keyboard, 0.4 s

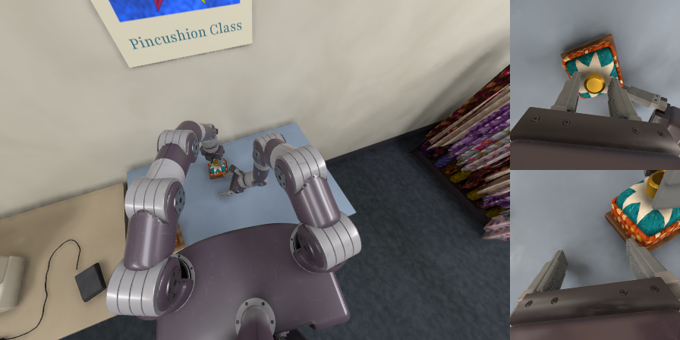R -153 862 428, -79 60 14, 17 0 99, 93. L -192 808 527, 0 100 1, 95 0 -30, 44. Base. Camera 882, 0 86 51, 100 0 0

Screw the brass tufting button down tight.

L> x35
